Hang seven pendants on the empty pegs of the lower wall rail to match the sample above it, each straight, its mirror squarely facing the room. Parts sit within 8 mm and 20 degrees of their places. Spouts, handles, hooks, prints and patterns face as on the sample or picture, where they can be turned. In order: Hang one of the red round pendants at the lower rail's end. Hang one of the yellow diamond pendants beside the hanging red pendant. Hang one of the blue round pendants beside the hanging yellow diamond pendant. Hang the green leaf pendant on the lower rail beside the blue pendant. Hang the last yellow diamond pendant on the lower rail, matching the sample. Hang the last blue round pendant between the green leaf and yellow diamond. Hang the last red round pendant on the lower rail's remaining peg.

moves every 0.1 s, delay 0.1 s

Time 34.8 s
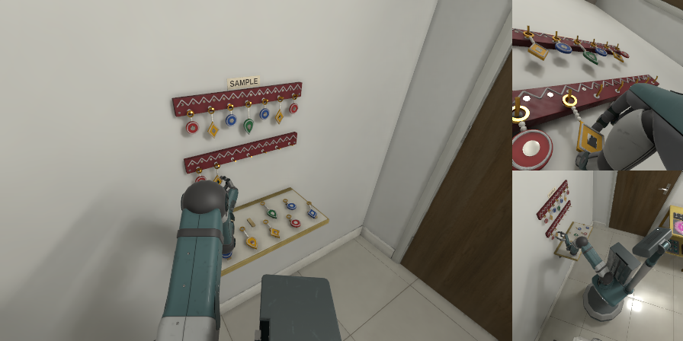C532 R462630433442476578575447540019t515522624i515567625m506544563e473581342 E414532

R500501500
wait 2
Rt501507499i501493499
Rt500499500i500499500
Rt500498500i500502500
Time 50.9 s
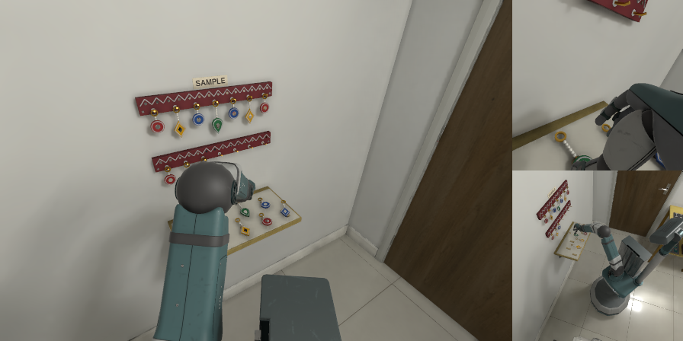C532 R485655438470591530553489584038t516510624i515583625m507543574e480559323 E414532

R510527503490499499500
R505517501495499499500
R502508500
hold
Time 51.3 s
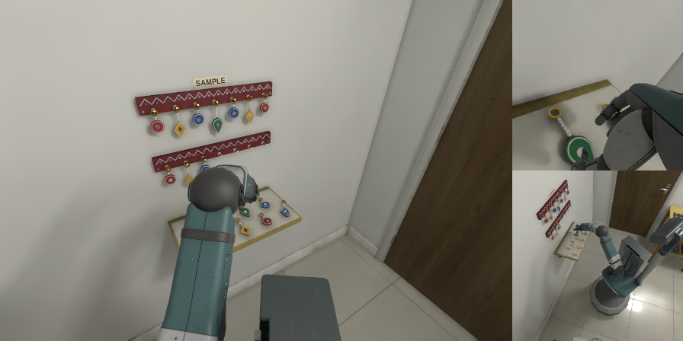C532 R488665438472594517551500586038t516510624i515583625m507543574e482566330 E414532

hold
hold
R499505500
R497511501
R496517503500500501500
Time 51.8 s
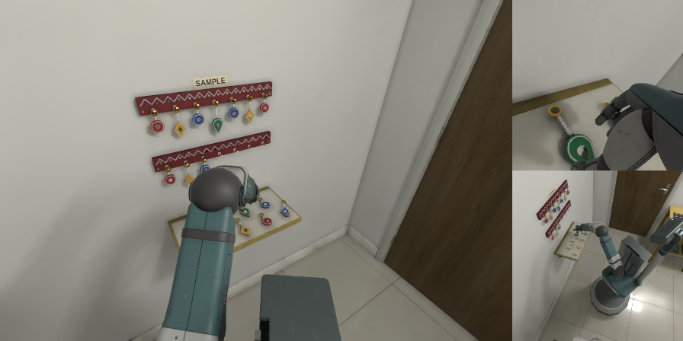C532 R488666438472594517551500586038t516510624i515583625m507543574e482567331 E414532

R496518503
R497516502
R497511501
hold
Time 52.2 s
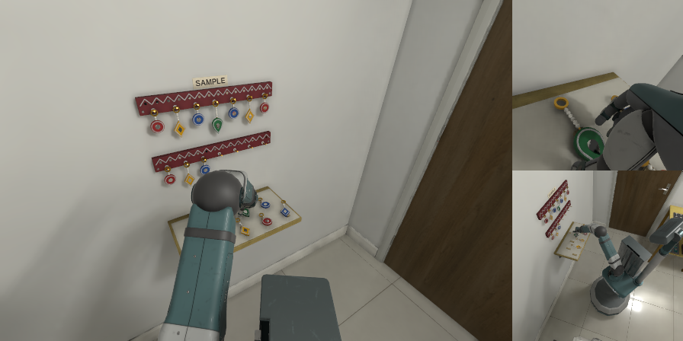C532 R487673439471594517551500586038t516510624i515583625m507543574e482570334 E414532

hold
R500500500
hold
Rt500506500i500494500
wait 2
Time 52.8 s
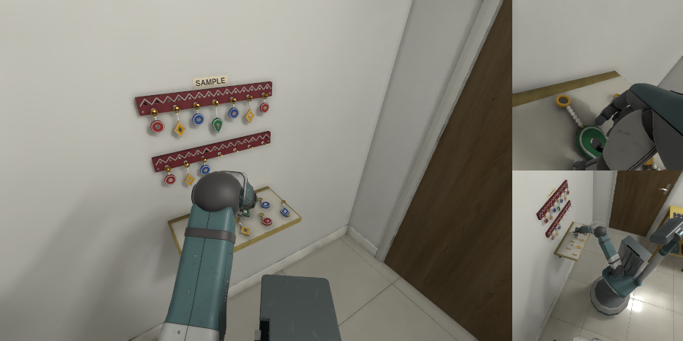C532 R486674439471594517551500586036t516511624i515582625m507543574e482571335 E414532

Rt500504500i500495500
hold
Rt500503500i500496500
Rt500503500i500496500
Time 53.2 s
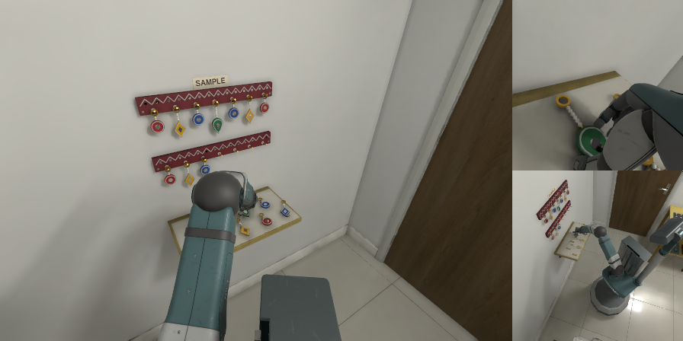C532 R486674439471594517551500586027t515517624i515575625m507543574e482571335 E414532

Rt500503500
Rt500501500i500499500
Rt500506499i501494499m500500498
Rt500512498i501489498m500500497
Ri501488498m500500497
R500498500t501513498i501488498m500500497
R500492499503501500500t501513498i501488498m500500497
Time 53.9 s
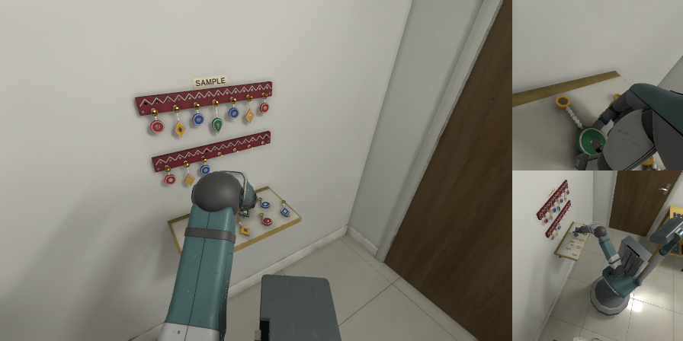C532 R486674439471594517551500586023t515519624i515572625m507543571e482571335 E414532

R499483499506502501500m500500497
R498475498510504503500m500500497
R496470497515506505500
R494467495520507507500i502487497m500500497
